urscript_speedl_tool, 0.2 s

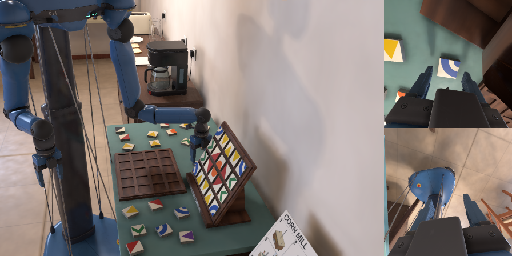R -516 928 1216, 0 100 0, -74 0 -67, 66. L 77 1013 1535, -1 100 0, -86 -1 -52, 66. Base. Camera 1059, 2 49 87, 100 -4 0

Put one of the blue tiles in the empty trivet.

speedl(in_tool([0.000, 0.000, 0.000, 0.00, 0.00, 0.00]), a=5) # right
rq_move(76) # right
speedl(in_tool([0.002, 0.002, 0.075, 0.00, 0.00, 0.00]), a=5) # left
rq_move(76) # left
set_base([0.000, 0.000, 0.00])
